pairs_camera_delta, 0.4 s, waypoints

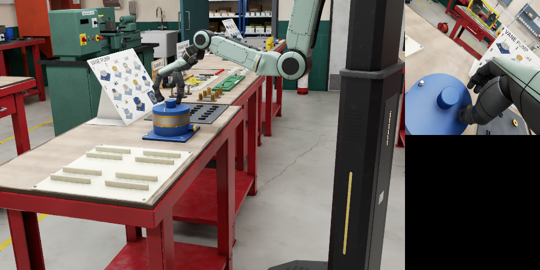R -130 -141 1673, -7 94 33, -95 -16 26, 52, tips 24 15 150, 31 86 150, 9 85 150, -13 48 80. Base. Camera 490, -2 -95 -30

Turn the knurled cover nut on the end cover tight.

position x=-8 y=-5 z=+18 rotation rx=+0.1 ry=-0.1 rz=+0.3 grip=-18 thumb thumb_x=-2 thumb_y=+18 thumb_z=-2 index index_x=+0 index_y=+0 index_z=+0 ring ring_x=+0 ring_y=+0 ring_z=+0 | base forward=+0 left=+0 turn_left=+0.0
